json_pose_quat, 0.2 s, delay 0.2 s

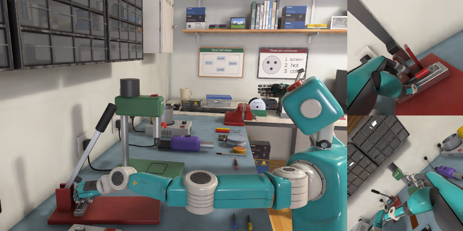R 316 -94 341, -12 99 11, 99 13 -11, 63, tips 10 -8 81, 14 69 82, 3 70 83, -8 70 80, -19 69 68. L 442 543 45, 49 13 -86, -43 -82 -38, 14, tips 10 -13 82, 10 -45 83, 4 -29 49, -7 -27 43, -14 -26 39. Camera -302 754 455, 80 -56 -22, -57 -82 1
{"right": {"position": [0.316, -0.094, 0.341], "rotation": [0.584, -0.470, -0.475, -0.462], "gripper": 0.063, "thumb": [0.010, -0.008, 0.081], "index": [0.014, 0.069, 0.082], "middle": [0.003, 0.070, 0.083], "ring": [-0.008, 0.070, 0.080], "little": [-0.019, 0.069, 0.068]}, "left": {"position": [0.442, 0.543, 0.045], "rotation": [0.138, -0.927, 0.267, -0.225], "gripper": 0.014, "thumb": [0.010, -0.013, 0.082], "index": [0.010, -0.045, 0.083], "middle": [0.004, -0.029, 0.049], "ring": [-0.007, -0.027, 0.043], "little": [-0.014, -0.026, 0.039]}}

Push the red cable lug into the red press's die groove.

{"left": {"position": [0.442, 0.537, 0.047], "gripper": 0.004, "thumb": [0.011, -0.023, 0.081], "index": [0.010, -0.046, 0.083], "middle": [0.004, -0.029, 0.048], "ring": [-0.007, -0.027, 0.044]}}
